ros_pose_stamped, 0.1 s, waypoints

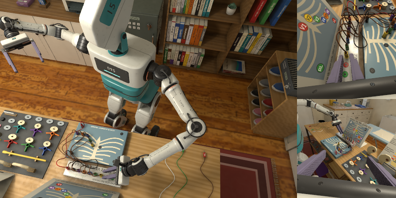R 309 -432 353, 42 79 -44, 88 -47 0, 128. L 556 186 85, 34 -63 -70, -88 -47 0, 20. Base. Camera 639 459 1145, -48 -24 -84, -47 88 2
right_pose: {position: {x: 0.3094, y: -0.4315, z: 0.3525}, orientation: {x: -0.727, y: -0.437, z: -0.453, w: 0.274}}
right_gripper: {position: 0.1280}
left_pose: {position: {x: 0.5563, y: 0.1856, z: 0.0852}, orientation: {x: 0.792, y: -0.473, z: 0.331, w: 0.200}}
left_gripper: {position: 0.0198}
base: {forward: 0.0000, left: 0.0000, turn_left: 0.000}

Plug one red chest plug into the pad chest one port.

right_pose: {position: {x: 0.3095, y: -0.4309, z: 0.3527}, orientation: {x: -0.727, y: -0.437, z: -0.453, w: 0.273}}
left_pose: {position: {x: 0.5521, y: 0.1943, z: 0.0959}, orientation: {x: 0.792, y: -0.478, z: 0.326, w: 0.197}}
base: {forward: -0.0003, left: 0.0000, turn_left: 0.000}
